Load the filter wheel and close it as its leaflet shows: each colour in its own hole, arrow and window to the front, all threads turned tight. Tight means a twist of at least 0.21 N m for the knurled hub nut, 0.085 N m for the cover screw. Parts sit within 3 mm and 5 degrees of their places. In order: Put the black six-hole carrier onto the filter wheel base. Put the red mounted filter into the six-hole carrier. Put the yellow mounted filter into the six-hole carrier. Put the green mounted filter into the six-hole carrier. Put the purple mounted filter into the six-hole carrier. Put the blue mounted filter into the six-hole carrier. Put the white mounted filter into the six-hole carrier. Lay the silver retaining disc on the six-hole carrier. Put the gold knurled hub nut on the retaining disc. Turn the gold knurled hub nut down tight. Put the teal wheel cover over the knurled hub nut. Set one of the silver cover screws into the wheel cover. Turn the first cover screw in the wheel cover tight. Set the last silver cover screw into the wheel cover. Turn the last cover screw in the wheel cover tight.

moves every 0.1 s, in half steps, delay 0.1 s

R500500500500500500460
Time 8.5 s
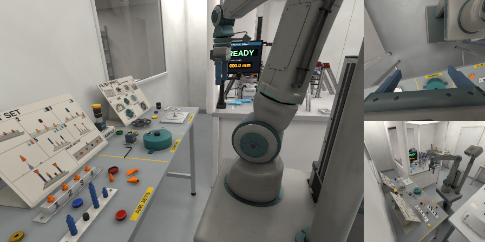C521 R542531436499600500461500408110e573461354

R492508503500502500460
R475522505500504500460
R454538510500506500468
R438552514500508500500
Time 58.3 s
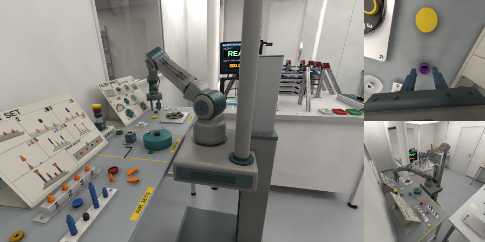C521 R450601574501600500401501483037e472507497

R500512500
hold
hold
R500500498500500500488
hold
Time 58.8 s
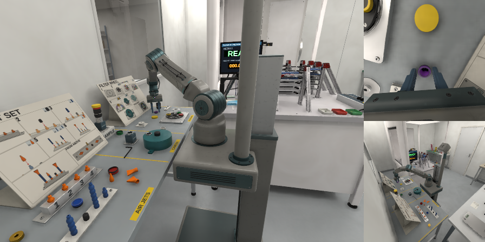C521 R450603574500600500401501483037e471508498

hold
hold
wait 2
R500478498
R505454491
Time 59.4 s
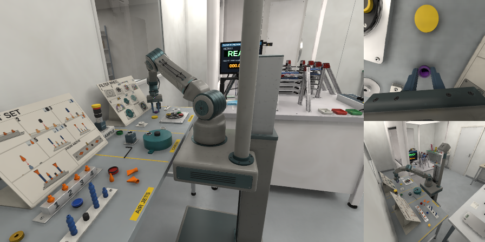C521 R450602574501600500401501483029e471507497

R523438467
R542440443
R555450425
R560466415
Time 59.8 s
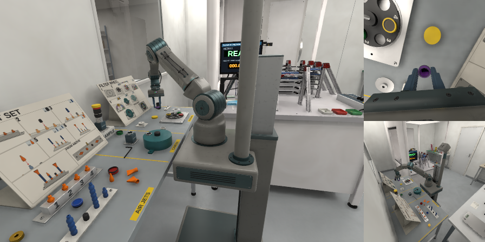C521 R456591566500600501401500483029e475497490

R563480410e532432432
R565486410
R563494410
R560500415
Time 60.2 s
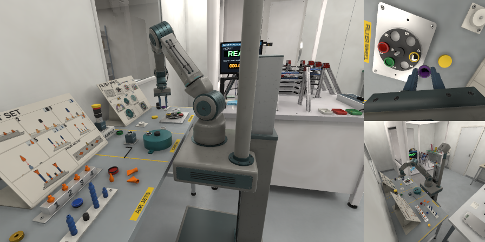C521 R471587544500600501401500483029e485478473

R548510434
R532518456
R515530478
R503536492
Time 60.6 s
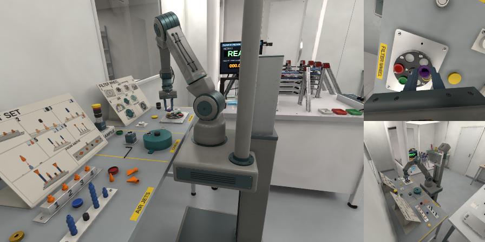C521 R479590534500600500401500483029e489474468

R500526500
hold
hold
hold
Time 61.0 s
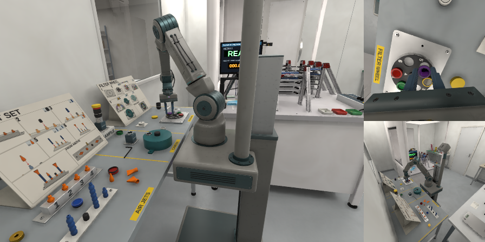C521 R479594534501600500401501483029e488475470

R500514500
R500524498
R500524498
R500516500
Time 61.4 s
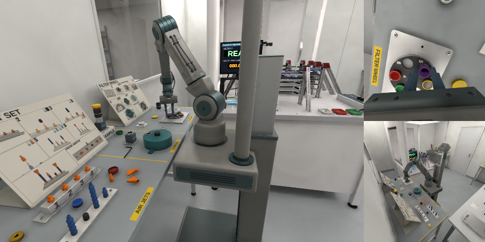C521 R479597534501600500401501483029e487476472

R500510500
hold
hold
hold
R500500500500498500510
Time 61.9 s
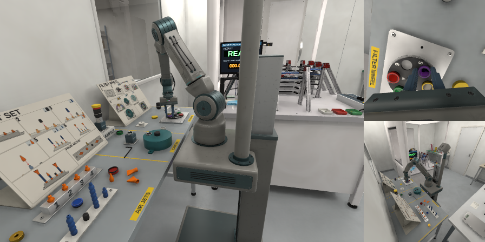C521 R479599534501600500401501483029e486477473

R500500500500498500505
hold
hold
R500488500
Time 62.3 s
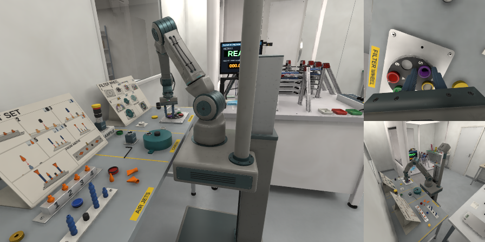C521 R479599534501600500402501482034e486477473

R500470500
R496458485500496500503
R485458460500490500500
R475466432500482500500
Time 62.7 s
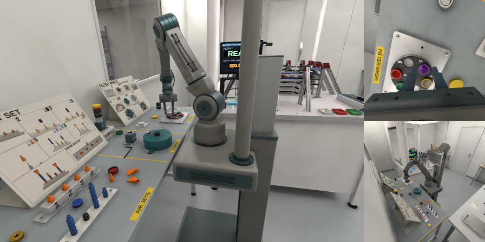C521 R478593532500600500402500480037e488475470

R470476413500476500500
R467484403500474500500
R464490398500472500500
R464492396500472500500
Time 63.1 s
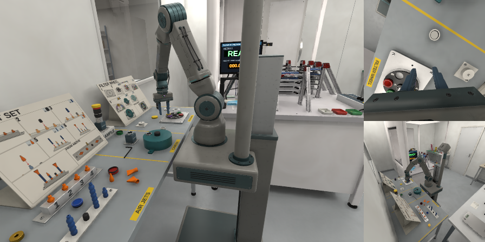C521 R471588510500600501408500461037e498466454

R464494396498472500500
R464496396498472500500
R464498398500472500500
R464500398500472500500
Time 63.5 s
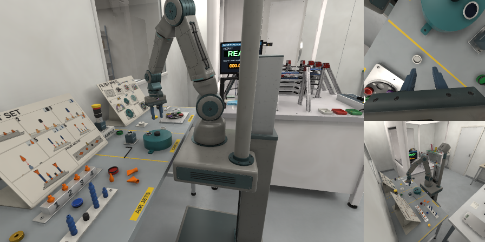C521 R464587490500600501417501444037e504463447

R464500398498472500500
R464502396498472500500
R464502396498472500500
R464502396498472500500
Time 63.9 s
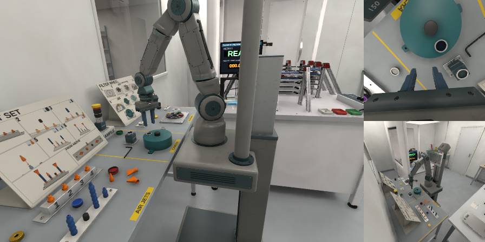C521 R457587468500600501431501428037e508462442

R464502398500472500500
R464504398500472500500e487504466
R464504398498474500500e481506463
R464506396498474500500
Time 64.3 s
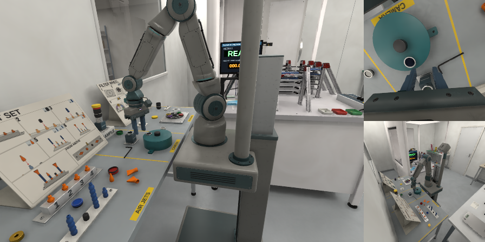C521 R449588445501600501447501415037e506462436

R466506398498472500500
R466506398498472502500
R464506396498472502500
R464506396500472500500
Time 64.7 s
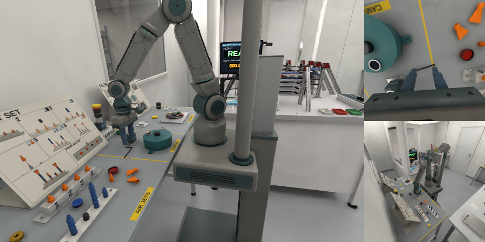C521 R441589420500600500468500405037e500465426

R464508398500472500500
R464508398498472500500
R464508398498472500500
R464508398500472500500
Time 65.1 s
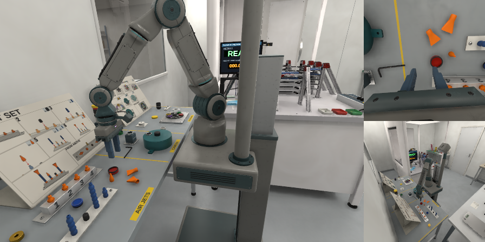C521 R434590401501600501486501401037e494469419

R466510398500472502500
R466512398498472502500
R464512398498472500500
R463514400500474500500
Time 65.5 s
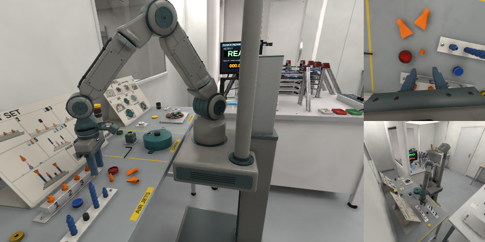C521 R427593379500600501507501400037e487475409

R465516402500474500500
R473516418500476500500
R480514441498482502500
R489510464498490502500
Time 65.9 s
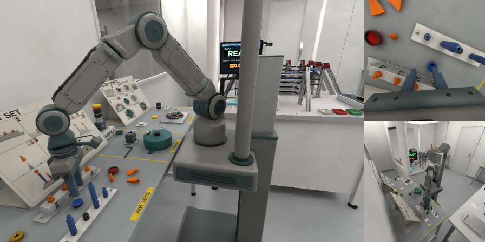C521 R420596359501600501525501403037e480485399

Re498510486
hold
hold
hold
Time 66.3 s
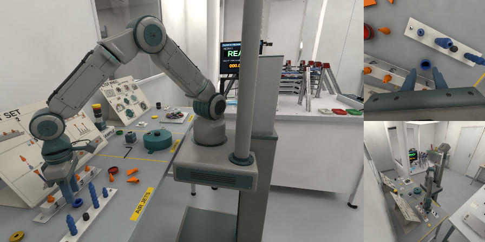C521 R420597356500600501528500404037e479488396

hold
R506514499
R511528495
R511532495
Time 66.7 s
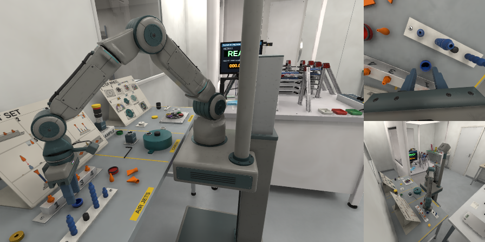C521 R420599356500600500528500404037e479488396

R504526499
R502514500
hold
R500500500
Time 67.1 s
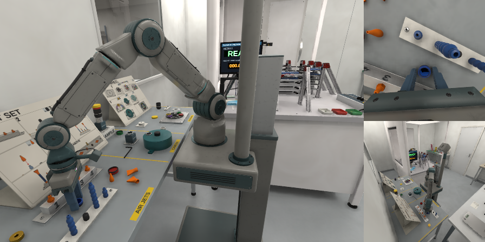C521 R421603356500600500528500404037e477490394

R500500502500500500488
hold
hold
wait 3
R500476500
